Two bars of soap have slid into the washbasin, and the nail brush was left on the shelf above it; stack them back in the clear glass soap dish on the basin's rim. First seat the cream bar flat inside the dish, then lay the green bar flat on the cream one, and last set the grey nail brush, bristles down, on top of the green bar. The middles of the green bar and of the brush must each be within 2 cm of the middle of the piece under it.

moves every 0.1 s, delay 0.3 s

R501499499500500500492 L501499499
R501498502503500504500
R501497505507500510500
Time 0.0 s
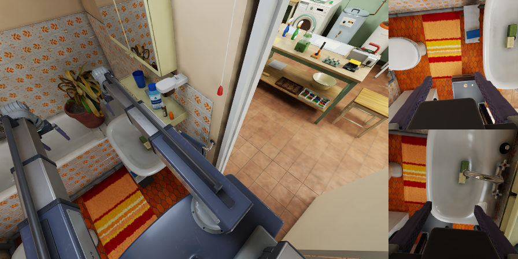C554 R390675415500600500574500567080e407612396 L327675358500600500574500567080e344612339

R501495508511500514500
R502492509513500515500
R502489509513500515500
R503486509513500515500
R504484509513501515500
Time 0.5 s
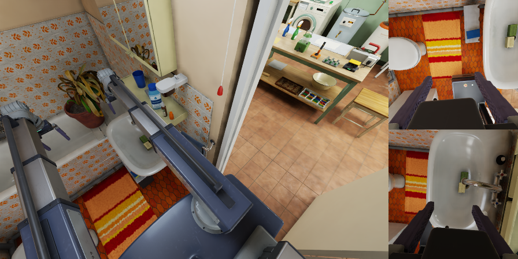C554 R390673418484598513574503567072e417612391 L327675358500600500574500567080e344612339

R505481507513501515500
R507478507514502514500
R508476507514502514500
R509474506514502514500
R511472506514503513500
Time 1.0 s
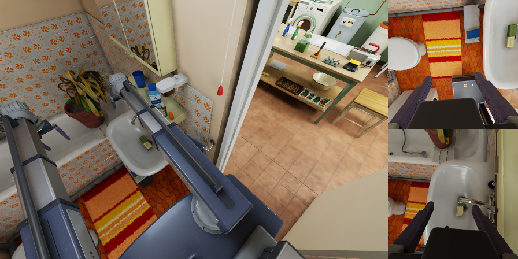C554 R392666422461585534574507567072e432612381 L327675358500600500574500567080e344612339

R510477504511503510500
hold
R501495500502500502500
L500499500
hold
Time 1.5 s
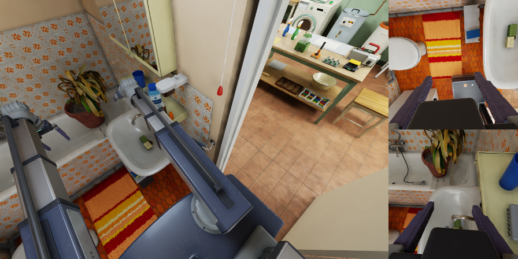C554 R396655425449569551575507566072e444612373 L327675358500600500574500567080e344612339

hold
hold
hold
R500499498
hold
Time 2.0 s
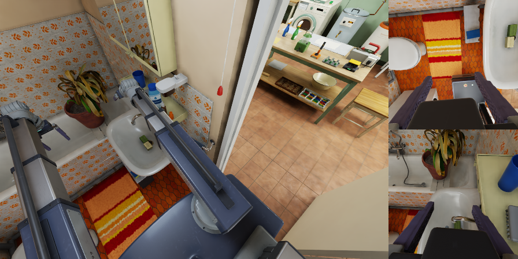C554 R396655425448569551575507566072e444612373 L327675358500600500574500567080e344612339

hold
hold
hold
R501501500 L500501499
R501504500 L500504499
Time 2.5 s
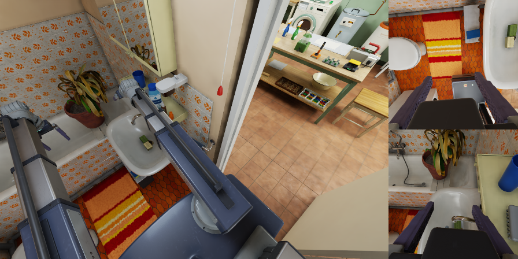C554 R396655425448569551575507566072e444612372 L327675358500600500574500567080e344612339

R501508499e500509500 L501508499e500509500
R500511499e500512500 L501511500e501512500
R500515499e500516500 L501514500e500516500
R500518499e500519500 L500518499e500519500
R501521499e500522500 L500521499e500522500
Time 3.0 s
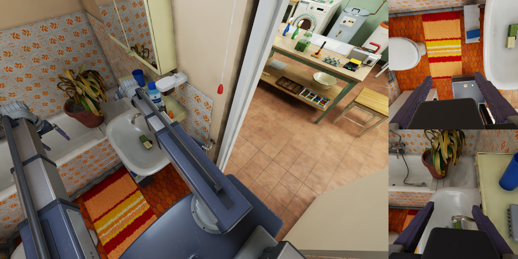C554 R396655425448569551575507566072e444612372 L327675358500600500574500567080e344612339

R501524499e499523501 L500524499e500523500
R501527500e498524502 L501527500e500524500
R500529500e497524503 L501529499e500524500
R500527499e498523502 L501529499e500523500
R500526499e499523501 L500529499e500523500
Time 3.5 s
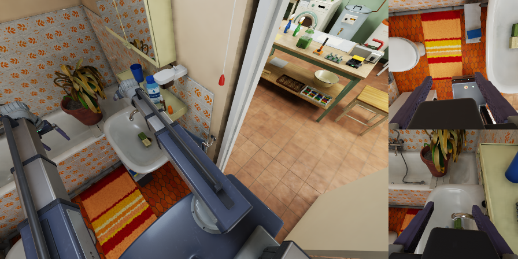C554 R396655425449569551575507566072e444612373 L327675358500600500574500567080e344612339

R501526499e499524501 L500529500e500524500
R501526499e500524501 L500529500e500524500
R501526499e500524500 L501529499e500524500
R500527500e499524501 L501530499e500524500
R500527500e499524501 L501530499e500524500
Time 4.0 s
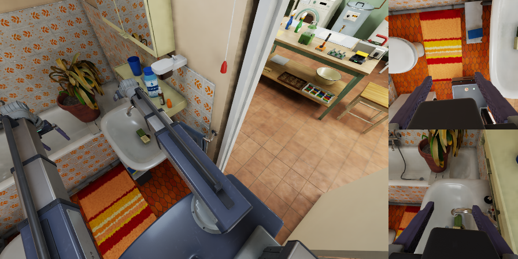C554 R396656425449570550575507566072e443612373 L327675358500600500574500567080e344612339

R500526499e499523501 L500530500e500523500
R501525499e500524500 L500529500e500524500
R501525499e500524500 L500529499e500524500
R501526500e500524501 L501529499e500524500
R500527500e499524501 L501530499e500524500
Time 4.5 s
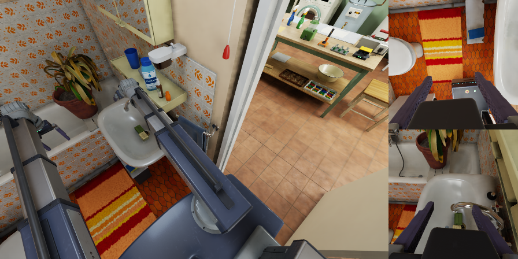C554 R396656425449570550575507566072e443612373 L327675358500600500574500567080e344612339

R500527499e499524501 L500530500e500524500
R500525499e500524500 L500528500e500524500
R501525499e500524500 L500529499e500524500
R501526500e500524501 L501529499e500524500
R501526500e499523501 L501529499e500523500
